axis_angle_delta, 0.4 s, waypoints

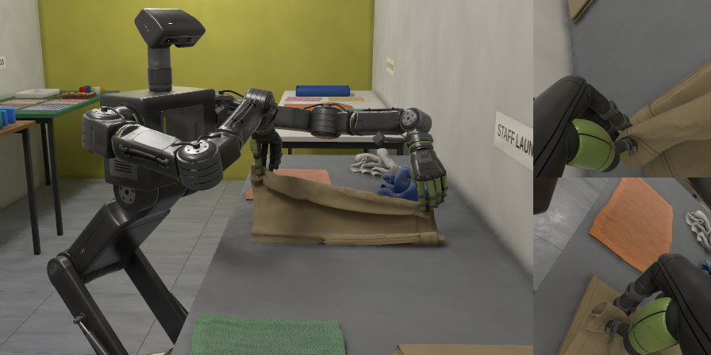R 257 131 148, 0 -1 -100, -45 89 -2, 0, tips 16 32 124, 21 48 125, 8 47 126, -13 47 122, -28 49 110. L 679 252 89, 13 6 -99, -54 84 -2, 1, tips 15 -37 125, 21 -54 127, 1 -50 127, -12 -47 122, -27 -49 110. Base. Camera 1250 -1220 539, -57 79 -24, 81 58 -1

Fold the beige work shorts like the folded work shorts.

right position: -0.9 1.8 -2.1; rotation: -0.85 -0.52 0.00 4.9; gripper: 0.0; thumb: 0.3 3.1 -1.3; index: -0.3 -1.8 -0.9; middle: -0.3 -1.0 -0.6; ring: 0.0 0.1 0.0; little: 0.0 0.0 0.0
left position: -0.9 1.7 -0.6; rotation: -0.83 -0.55 -0.04 8.0; gripper: 0.0; thumb: 0.4 -3.5 -1.6; index: -0.1 2.1 -0.9; middle: 0.4 1.2 -0.6; ring: 0.0 0.0 0.0; little: 0.0 0.0 0.0
base: 0.0 0.0 0.0
